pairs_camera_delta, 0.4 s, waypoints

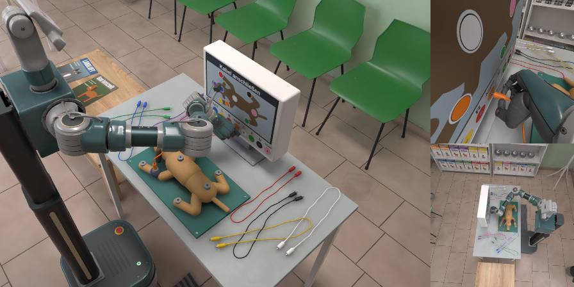R 69 -48 1529, 32 28 91, 70 57 -42, 1, tips 17 35 105, 19 58 108, 7 45 62, -10 43 56, -22 42 51. Base. Camera 1209, 0 -67 -74

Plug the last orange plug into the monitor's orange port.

position x=+2 y=-10 z=+6 rotation rx=+0.0 ry=+0.0 rz=-0.4 grip=-1 thumb thumb_x=+5 thumb_y=+25 thumb_z=-16 index index_x=+6 index_y=-24 index_z=-19 middle middle_x=+0 middle_y=-1 middle_z=+1 ring ring_x=+0 ring_y=+0 ring_z=+0 little little_x=+0 little_y=+0 little_z=+1 | base forward=+0 left=+0 turn_left=+0.0
